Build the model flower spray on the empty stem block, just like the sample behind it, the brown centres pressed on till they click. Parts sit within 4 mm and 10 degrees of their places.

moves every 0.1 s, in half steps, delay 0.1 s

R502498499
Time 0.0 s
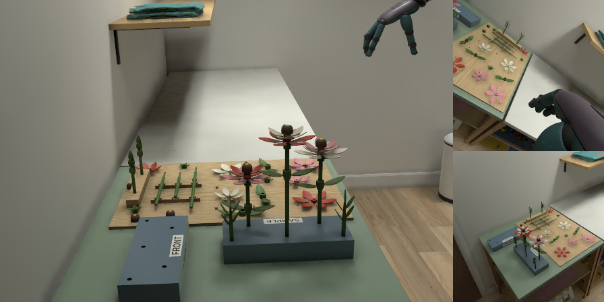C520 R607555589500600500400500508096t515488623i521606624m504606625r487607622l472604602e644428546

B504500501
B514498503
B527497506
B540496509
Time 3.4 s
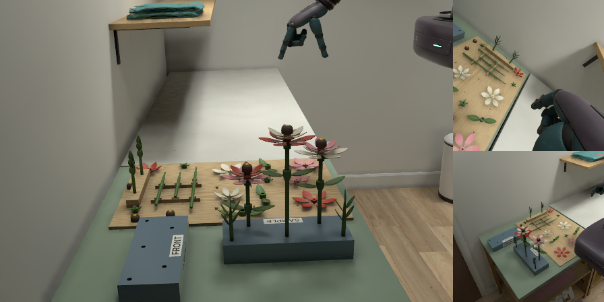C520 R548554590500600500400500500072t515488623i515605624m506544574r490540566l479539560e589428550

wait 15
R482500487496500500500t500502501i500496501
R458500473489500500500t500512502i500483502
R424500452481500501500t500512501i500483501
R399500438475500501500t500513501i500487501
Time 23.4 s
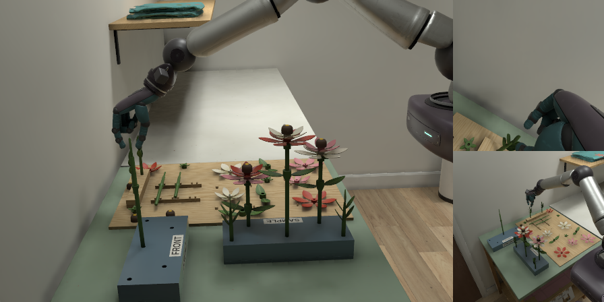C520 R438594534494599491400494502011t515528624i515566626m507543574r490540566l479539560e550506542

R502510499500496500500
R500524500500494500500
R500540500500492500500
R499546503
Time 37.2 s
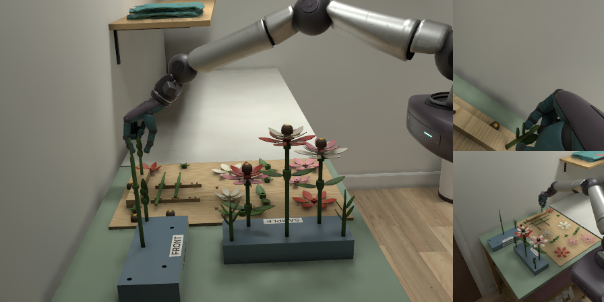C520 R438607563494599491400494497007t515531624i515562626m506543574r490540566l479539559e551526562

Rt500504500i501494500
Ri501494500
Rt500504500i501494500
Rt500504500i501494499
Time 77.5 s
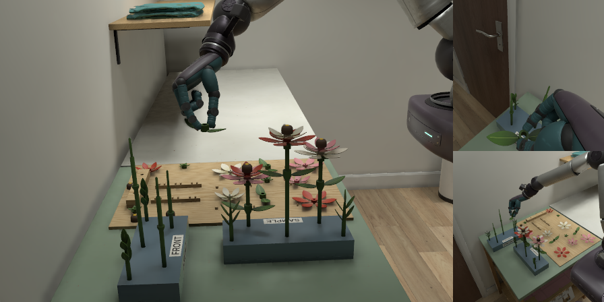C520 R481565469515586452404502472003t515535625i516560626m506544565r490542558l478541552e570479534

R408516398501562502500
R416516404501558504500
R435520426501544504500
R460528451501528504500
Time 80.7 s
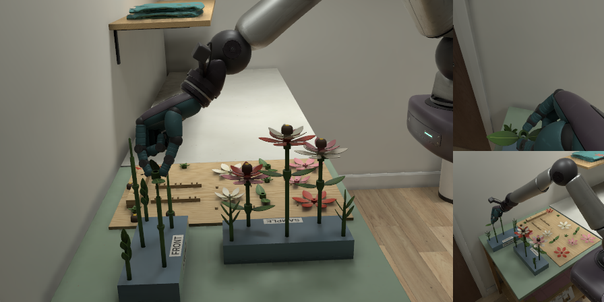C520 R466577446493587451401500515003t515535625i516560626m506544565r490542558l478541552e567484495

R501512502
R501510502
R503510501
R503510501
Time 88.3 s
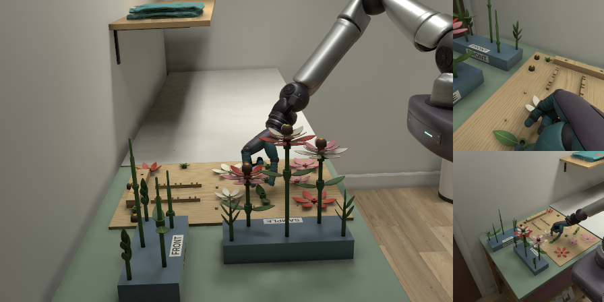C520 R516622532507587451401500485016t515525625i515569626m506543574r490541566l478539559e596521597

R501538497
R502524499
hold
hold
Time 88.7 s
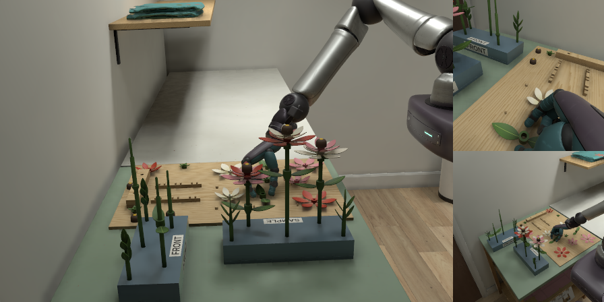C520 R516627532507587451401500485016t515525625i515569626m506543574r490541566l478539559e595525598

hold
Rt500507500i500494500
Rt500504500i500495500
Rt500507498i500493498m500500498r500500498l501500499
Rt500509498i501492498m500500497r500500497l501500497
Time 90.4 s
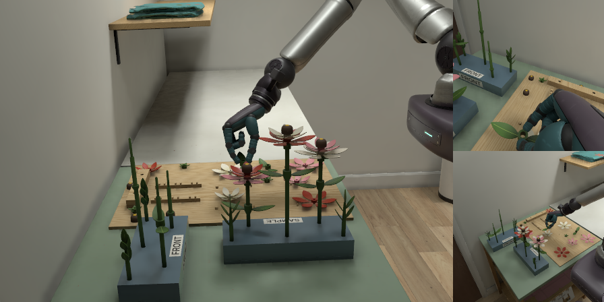C520 R500598526505587451400500491004t515534624i516560625m507544566r490542559l478540553e589500584

R409396436498516501500
R407416420500520500500
R405434403500524500500
R410458389501528502500
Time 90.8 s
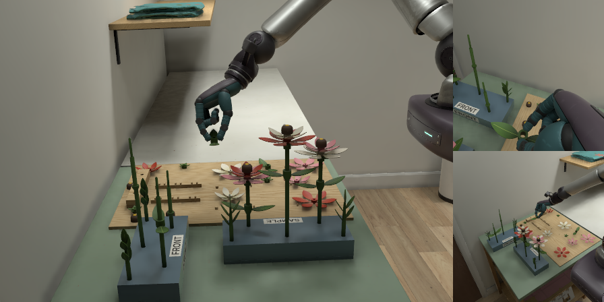C520 R484583513500587450400501502004t515534624i516561625m507544567r490541560l478540554e579487565

R414476381501532502500
R423490382501532502500
R430496390501530502500t500504499l500500501
R449508417501522502500i501495499
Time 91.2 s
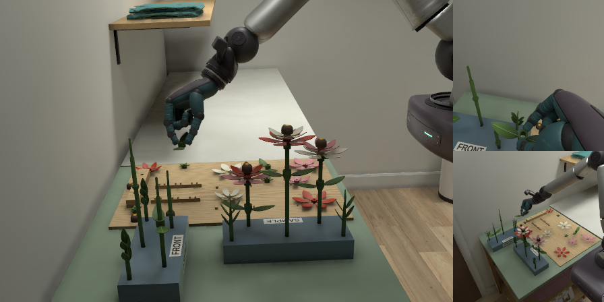C520 R469580492491586451402501520004t515534624i516561625m507544567r490541560l478540554e568482536

R469520447501514502500t501505499l501500500
R487522477t501506498i501494498m500500499r499501499l501501499
Rt500504499i500496499
Rt500503499i500497499
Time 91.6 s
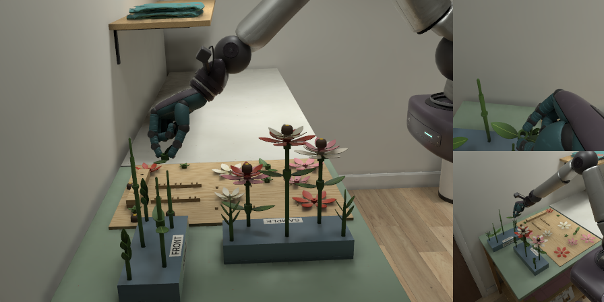C520 R465583485487586451403500526003t515534624i516560625m507544566r490542559l479541554e564483525

Rm500500501r500500501l500499501
hold
Rr500499501
hold
R503498503
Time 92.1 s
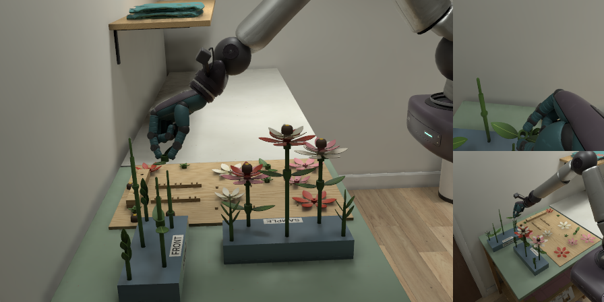C520 R465583486487587452403500526004t515534624i516560625m507544567r490541560l478540555e564483525

hold
R501498504
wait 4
R504500499
R506502493501502502500
R507504491
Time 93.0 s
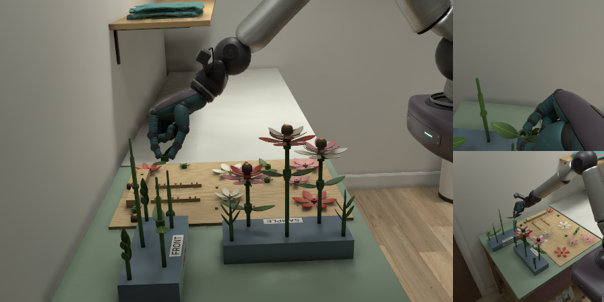C520 R465584485487587452403500526004t515534624i516560625m507544567r490541560l478540555e564483525

R506504489
R506504489501502502500
R506504489
R505506492499502503500
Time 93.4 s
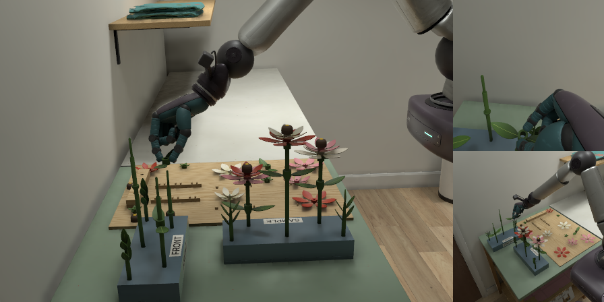C520 R466585483485587452404499527004t515534624i516560625m507544567r490541560l478540555e564483522

R504506494499502503500
R505510496
R504510499
R502512499
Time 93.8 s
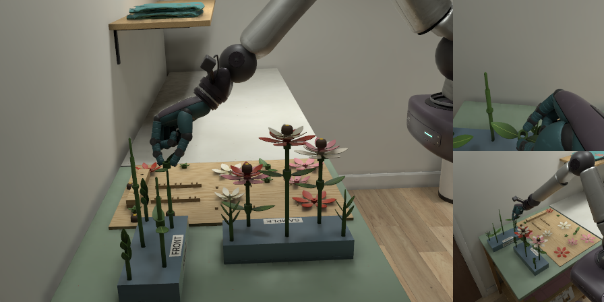C520 R466586482484586452404498528004t515534624i516560625m507544567r490541560l478540555e563483522

R503512501
R503512501
R503512501
R501512502
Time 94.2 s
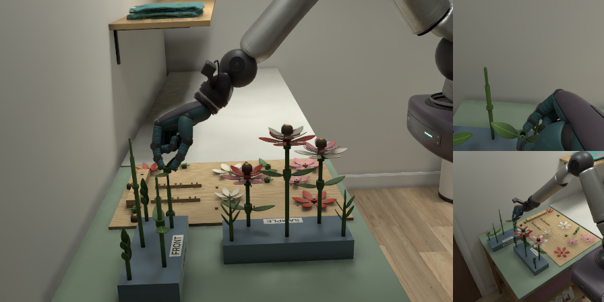C520 R466589482484586452404498528004t515534624i516560625m507544567r490541560l478540555e562485522

R501512502
R501512502
R503512501
R503512501
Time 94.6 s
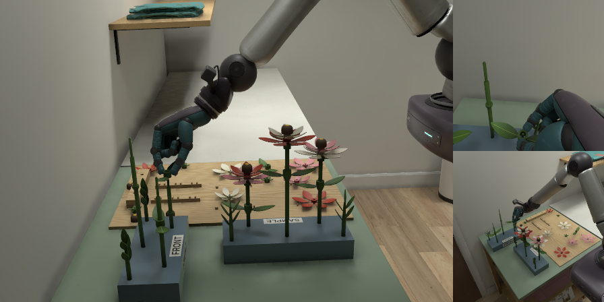C520 R466591482484586452404498528004t515534624i516560625m507544567r490541560l478540555e560486523

R503512501
R503512501
R503510501
R501510504
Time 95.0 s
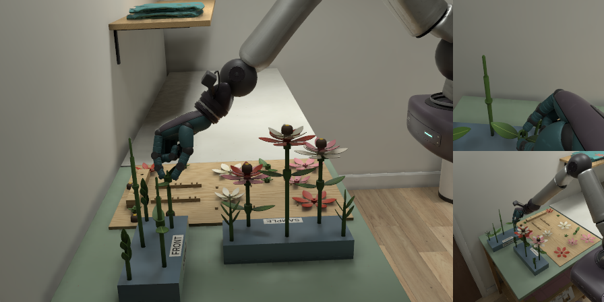C520 R466593482484586452404498528004t515534624i516560625m507544567r490541560l478540555e559488524

R501512504
R501514504
R503512501
R503512501
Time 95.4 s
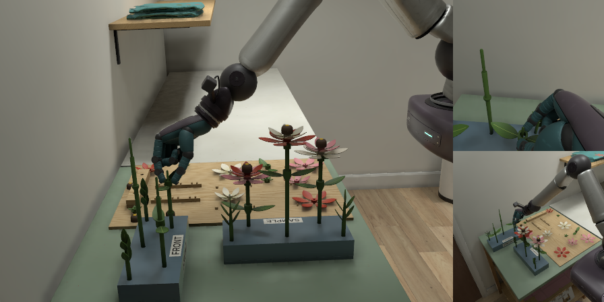C520 R466596482484586452404498528004t515534624i516560625m507544567r490541560l478540555e558489524

R502510499
hold
hold
R503500501
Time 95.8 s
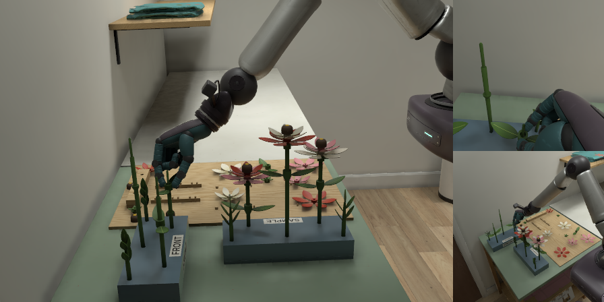C520 R466598482484586452404498528004t515534624i516560625m507544567r490541560l478540555e557490524

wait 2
R503514501
R503532501
R501550502
R501554502
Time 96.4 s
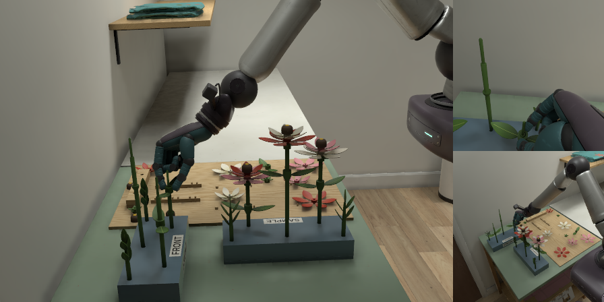C520 R466601482484586452404498528004t515534624i516560625m507544567r490541560l478540555e555493526

R501548502
R503536503
R503520501
R503508501
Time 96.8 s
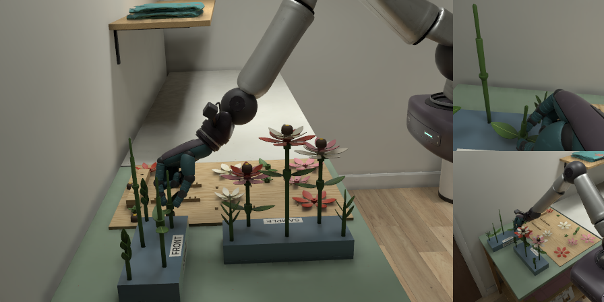C520 R466609482484586452404498528004t515534624i516560625m507544567r490541560l478540555e551498527

hold
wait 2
Rt500501500i500498500
Rt500499500i500499500
Rt500498500i500502500
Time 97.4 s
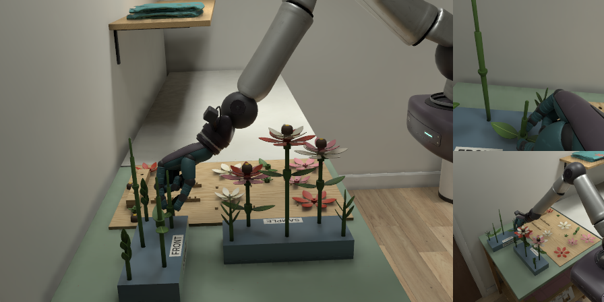C520 R466610482484586452404498528004t515533624i515561625m507544567r490541560l478540555e551499527

R503498503t500496500i500504500
Rt500494500i500507500m500500502r500500502l500500501
Rt500494500m500499503l500500502
Rm500498504r500501503l500500503
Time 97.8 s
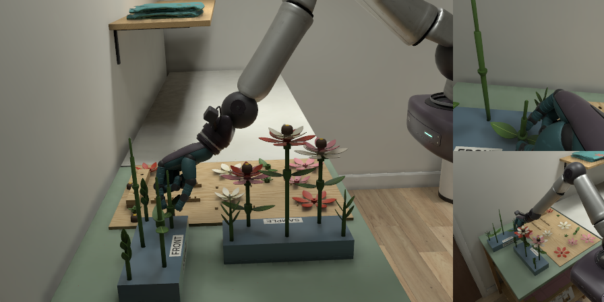C520 R466610482484586452404498528012t515529624i516566625m507544568r490541561l478540555e551498527

Rm499499504r500500502l500500502
Rr500500502l500500502
Rr500500502
R501494504m500501502r500500502l501500501
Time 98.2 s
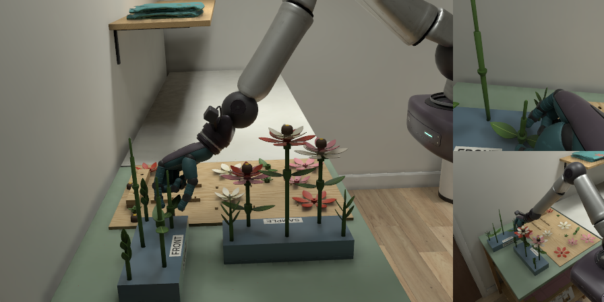C520 R466610482484586452404498528015t515526624i516568625m506543573r490541564l478540558e551498527

R502488506
R505476513r500499501
R510460522l500499501
R507442536r500499501
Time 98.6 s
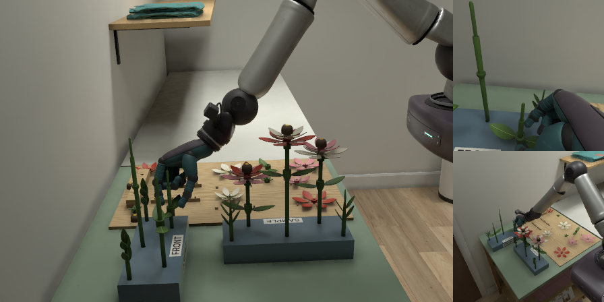C520 R467607484484586452404498528015t515526624i516568625m506544574r490541566l479540559e553496529

R500432549
R488438552
R479454546
R480474531
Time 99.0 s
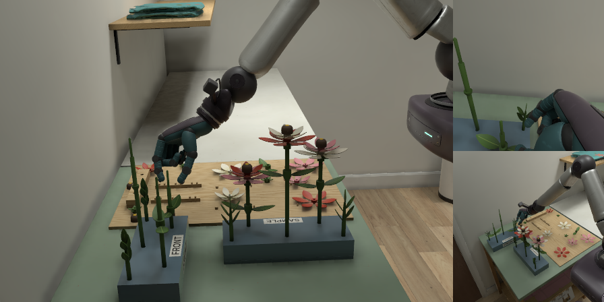C520 R465596492484586452404498528015t515526624i516568625m506544574r490540566l478539560e558490534

R489488517
hold
hold
hold
hold
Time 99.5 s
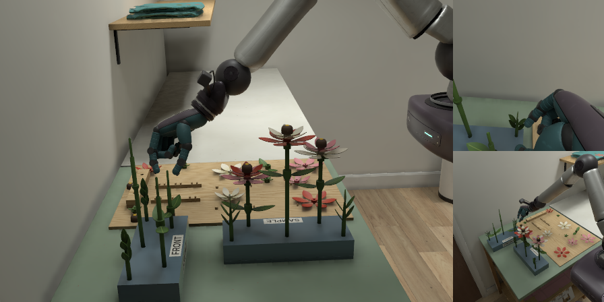C520 R464595494484586452404498528015t515526624i516568625m506544574r490540566l478539560e559490535

Rt500498501i499502501
Rt500491502i499511502
Rt500478502i499522501
Rt500469499i500531498
Rt500472497
Rt500482497i501516497
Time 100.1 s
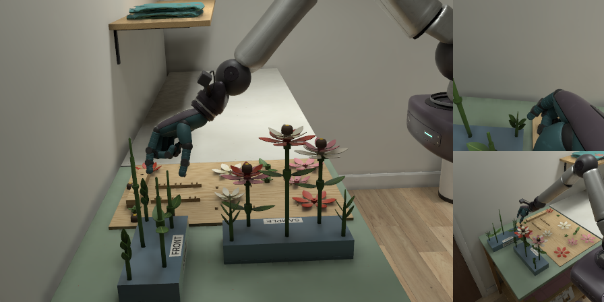C520 R464595494484586452404498528054t515501626i515595626m506544574r490540566l478539560e559490535

hold
hold
hold
R489502515509502496500t500511501i499489501
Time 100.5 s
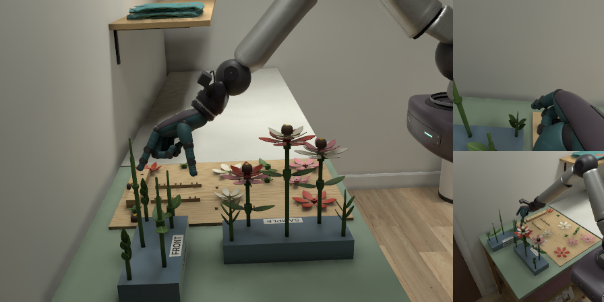C520 R464595494484586452404498528072t515488623i515606624m506544574r490540566l478539560e559490535

R473508530517504494500
R450526549530506489500t500513500i500487501
R434546562539508485500t500510496i500487490
R424568570545510483500t500512489i500486485
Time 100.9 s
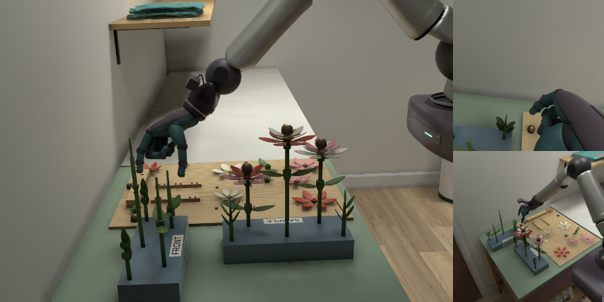C520 R457600502488593465405500531048t515503624i515589624m506544574r490540566l478539560e555493521

R420580571547510482500t501512483i501489483
R426588569546508485500t501509486i502491490
R434586562542508486500t501512492i502490497
R455576545531506490500t501511497i501493500
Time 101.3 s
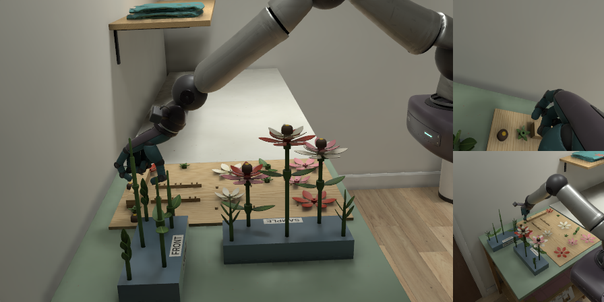C520 R444614514497600491406501535027t516517607i517574607m506544574r490540566l478539560e545513502

R474560527519504495500t501508499i501495500
R490538512510502498500t500501500i500497500
Rt500499500
Rt500499500
